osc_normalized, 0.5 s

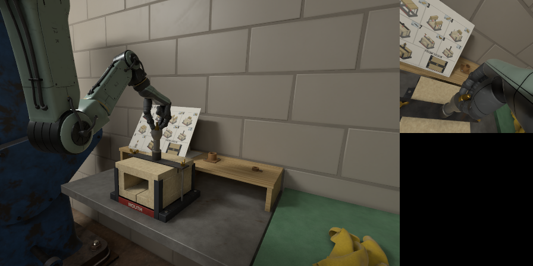R 475 201 1103, 1 2 -100, 100 -9 1, 12, tips 19 40 148, 31 70 149, 8 71 150, -13 51 68. Base. Camera 27 -512 1222, 69 70 -17, 72 -70 4

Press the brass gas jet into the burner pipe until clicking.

[-0.003, -0.004, 0.017, 0.000, 0.000, 0.000, 0.72, -0.012, -0.153, 0.041, 0.006, 0.079, 0.017, 0.009, 0.084, 0.029, 0.000, 0.000, 0.000, 0.000, 0.000, 0.000]
